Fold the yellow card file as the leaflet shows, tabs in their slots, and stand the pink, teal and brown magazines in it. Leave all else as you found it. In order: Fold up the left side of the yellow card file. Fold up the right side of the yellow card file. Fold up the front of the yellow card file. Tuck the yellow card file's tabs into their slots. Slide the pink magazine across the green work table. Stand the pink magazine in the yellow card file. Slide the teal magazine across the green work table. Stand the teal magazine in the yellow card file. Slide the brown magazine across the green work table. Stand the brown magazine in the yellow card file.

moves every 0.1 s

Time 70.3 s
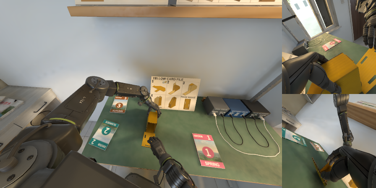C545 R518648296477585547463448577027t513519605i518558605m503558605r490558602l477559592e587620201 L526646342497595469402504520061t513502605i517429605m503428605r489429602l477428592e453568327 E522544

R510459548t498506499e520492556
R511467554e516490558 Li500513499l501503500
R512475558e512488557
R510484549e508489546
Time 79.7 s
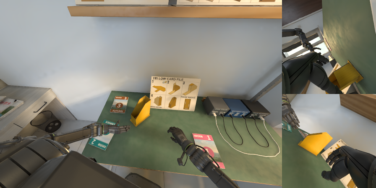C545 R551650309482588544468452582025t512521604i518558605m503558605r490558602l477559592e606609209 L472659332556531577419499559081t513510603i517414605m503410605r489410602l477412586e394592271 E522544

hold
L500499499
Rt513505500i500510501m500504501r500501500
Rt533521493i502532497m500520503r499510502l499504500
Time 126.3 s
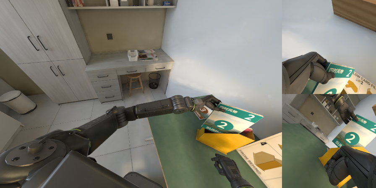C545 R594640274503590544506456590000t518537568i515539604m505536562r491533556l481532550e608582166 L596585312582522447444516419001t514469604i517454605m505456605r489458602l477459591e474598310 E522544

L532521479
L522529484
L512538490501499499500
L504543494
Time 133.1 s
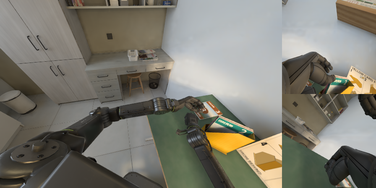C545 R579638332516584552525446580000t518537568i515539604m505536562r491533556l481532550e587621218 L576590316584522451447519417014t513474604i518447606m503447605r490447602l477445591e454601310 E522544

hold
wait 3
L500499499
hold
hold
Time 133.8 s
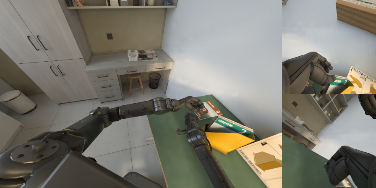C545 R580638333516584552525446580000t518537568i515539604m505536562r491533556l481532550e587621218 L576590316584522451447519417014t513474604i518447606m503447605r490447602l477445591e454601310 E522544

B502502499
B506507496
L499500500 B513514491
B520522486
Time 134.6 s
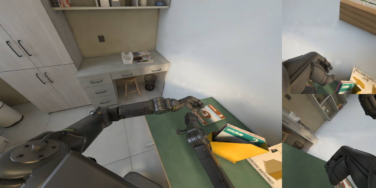C545 R580638333516584552525446580000t518537568i515539604m505536562r491533556l481532550e588621217 L576590316584522451447519417014t513474604i518447606m503447605r490447602l477445591e455601308 E522544

B544546470
B546548469
B547550469
B547550469
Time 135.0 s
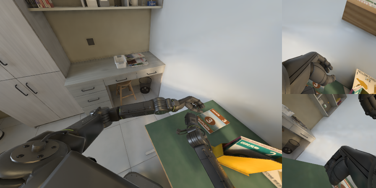C545 R580638333516584552525446580000t518537568i515539604m505536562r491533556l481532550e589621216 L576590316584522451447519417014t513474604i518447606m503447605r490447602l477445591e455601307 E522544

B545548469
B543545471
B539541474
B534537477
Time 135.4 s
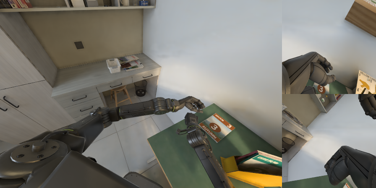C545 R580638332516584552525446580000t518537568i515539604m505536562r491533556l481532550e587621217 L576590316584522451447519417014t513474604i518447606m503447605r490447602l477445591e455601310 E522544

B529531480
B523525484
B516518489
B509510494
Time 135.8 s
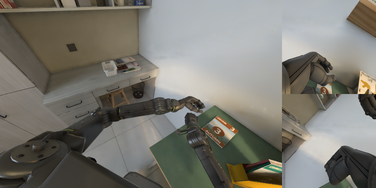C545 R580638332516584552525446580000t518537568i515539604m505536562r491533556l481532550e588621216 L576590315584522451447519417014t513474604i518447606m503447605r490447602l477445591e455601308 E522544

hold
hold
hold
hold
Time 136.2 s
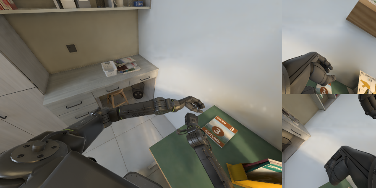C545 R580638333516584552525445580000t518537568i515539604m505536562r491533556l481532550e587621218 L576590316584523451447519417014t513474604i518447606m503447605r490447602l477445591e454601311 E522544

hold
hold
hold
hold
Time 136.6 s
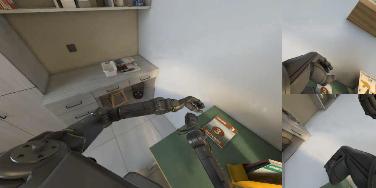C545 R580638333516584552525446580000t518537568i515539604m505536562r491533556l481532550e587621218 L576590316584522451447519417014t513474604i518447606m503447605r490447602l477445591e454601310 E522544

E495500
E478499
E448498
E415497
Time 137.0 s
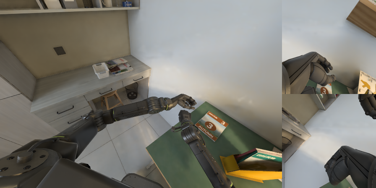C545 R566638341509584554515446583000t518537568i515539604m505536562r491533556l481532550e587621228 L565590324590522462458519411014t513474604i518447606m503447605r490447602l477445591e444601303 E515544

E385496
E364495
E355495
E358495
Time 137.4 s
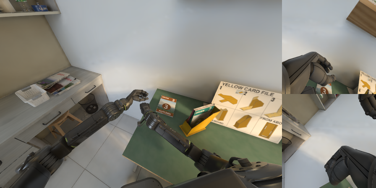C544 R494639357479584550467446577000t518537568i515539604m505536562r491533556l481532550e573621274 L502591342596522517512519403014t513474604i518447606m503447605r490447602l477445591e412601259 E482543

E373495
E398496
E433498
hold
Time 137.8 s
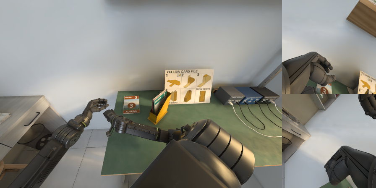C543 R444639342461584538440446559000t518537568i515539604m505536562r491533556l481532550e550622297 L458591332582522553549519415014t513474604i518447606m503447605r490447602l477445591e407602221 E459542

hold
hold
hold
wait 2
R502500502500501500500
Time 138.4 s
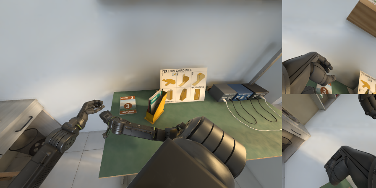C543 R439639339459584536437446555000t518537568i515539604m505536562r491533556l481532550e546622299 L453591329579522557554519418014t513474604i518447606m503447605r490447602l477445591e408602216 E456542

R508501519501505500500
R515503538501510501500
R520503553501514501500
R522504558501516501500
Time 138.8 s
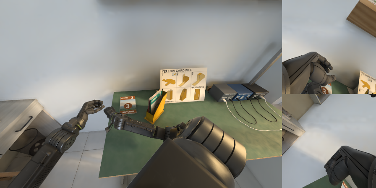C543 R443640352463583541444445562000t518537568i515539604m505536562r491533556l481532550e546621300 L453591329579522557554519418014t513474604i518447606m503447605r490447602l477445591e408602216 E456542

R523504559502517501500e492497507
R523504559502517501500
R523504559502517500500
R523504560502517500500
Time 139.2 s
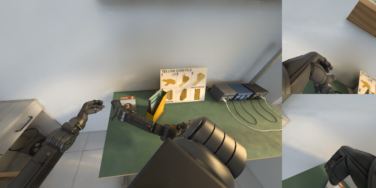C543 R451642373471582548457443570000t518537568i515539604m505536562r491533556l481532550e544620302 L453591329579522557554519418014t513474604i518447606m503447605r490447602l477445591e408602216 E456542

R523504560502517500500
R523504560502517501500
R523504559502517501500e475491515
R523504559502517501500e473488517
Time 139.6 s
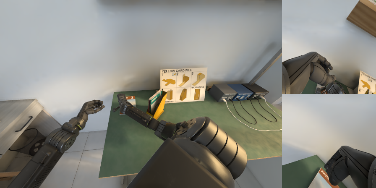C543 R458644391479581554470442576000t518537568i515539604m505536562r491533556l481532550e537618306 L453591329579522557554519418014t513474604i518447606m503447605r490447602l477445591e408602216 E456542

R522506556502516501500e471485519
R520508553502513500500
R518511547502510500500
R516514540501507500500
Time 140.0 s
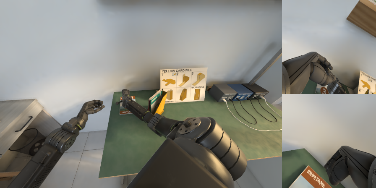C543 R466647410487580559483440578000t518537568i515539604m505536562r491533556l481532550e528613313 L453591329579522557554519418014t513474604i518447606m503447605r490447602l477445591e408602216 E456542

R510511525
R506505512
hold
hold
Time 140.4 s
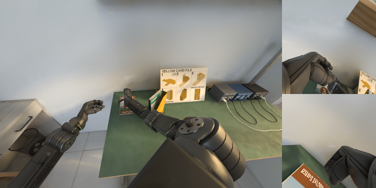C543 R468650417489580559486440579000t518537568i515539604m505536562r491533556l481532550e523609316 L453591329579522557554519418014t513474604i518447606m503447605r490447602l477445591e408602216 E456542

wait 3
R500499498
R500498497
hold
hold
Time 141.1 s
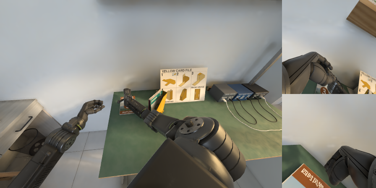C543 R468650417489580559486440579000t518537568i515539604m505536562r491533556l481532550e523609316 L453591329579522557554519418014t513474604i518447606m503447605r490447602l477445591e408602216 E456542

hold
R499491501
R498486502
R499495500
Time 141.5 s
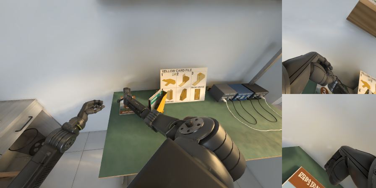C543 R468647417489580559486440579000t518537568i515539604m505536562r491533556l481532550e523609316 L453591329579522557554519418014t513474604i518447606m503447605r490447602l477445591e408602216 E456542

R501512498
R502524496
R501525494
R500518483500499500500
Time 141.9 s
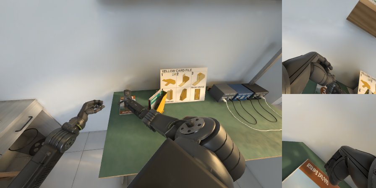C543 R468654416489580559486440579000t518537568i515539604m505536562r491533556l481532550e521608316 L453591329579522557554519418014t513474604i518447606m503447605r490447602l477445591e408602216 E456542

R499509468
R499502454500498500500
R498499445500497500500
R498498440500496500500
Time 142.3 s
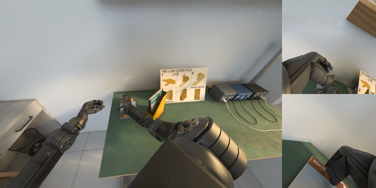C543 R467656402488580559483440578000t518537568i514541605m505536562r491533556l481532550e528617307 L453591329579522557554519418014t513474604i518447606m503447605r490447602l477445591e408602216 E456542

R499499439499496500500
R500499439498496499500e530518468
R502499439497496499500
R503499439496496499500
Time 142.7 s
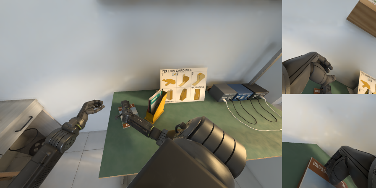C543 R467656382486581556479442579000t518537568i514540605m505536562r491533556l481532550e538624296 L453591329579522557554519418014t513474604i518447606m503447605r490447602l477445591e408602216 E456542

R505499440495496499500
R507499443496496499500
R508499448496495499500
R508500455497494499500
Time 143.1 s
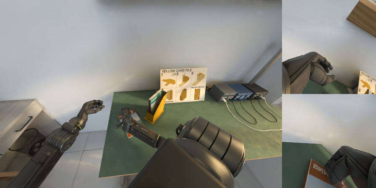C543 R469656363484584551475446580000t518537568i514540605m505536562r491533556l481532550e547627285 L453591329579522557554519418014t513474604i518447606m503447605r490447602l477445591e408602216 E456542

R507500464497493499500e524499488
R505500477
R503500488
hold
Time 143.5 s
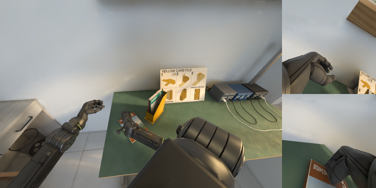C543 R470656356482585549470448580000t518537568i514540605m505536562r491533556l481532550e553626282 L453591330579522557554519418014t513474604i518447606m503447605r490447602l477445591e407602216 E456542

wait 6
R501500500
hold
hold
hold
R506499487499492499500
R512499474498485499500
